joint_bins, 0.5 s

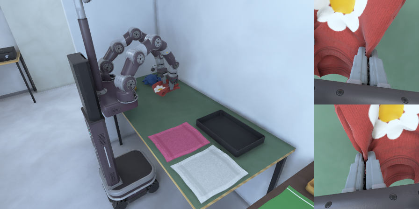R joints -14 37 20 87 23 35 -2, 487 -32 910, 0 23 -97, 5 97 23, 8. L joints -6 42 8 95 25 35 -16, 495 86 913, 0 -24 -97, 4 97 -24, 7. Torso joints 719. Base. Camera -292 -1237 1629, 40 76 -52, 86 -51 -7

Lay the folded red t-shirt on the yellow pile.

108 109 138 151 138 112 132 14 142 99 143 165 143 109 101 0 128 128 128 128
